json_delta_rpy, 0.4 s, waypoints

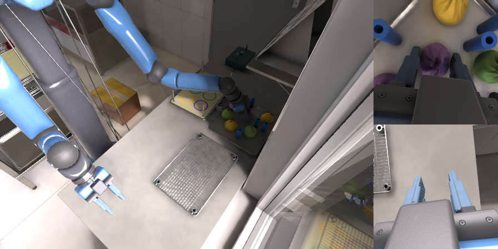R 501 -248 145, 57 1 -82, 0 -100 -1, 42. L 668 433 25, 50 29 -82, 50 -87 0, 51. Base. Camera 821 -302 848, -35 50 -79, 82 57 -1

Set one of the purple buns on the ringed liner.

{"left": {"position": {"x": -18.1, "y": 5.3, "z": 45.0}, "grip": 0.52}}
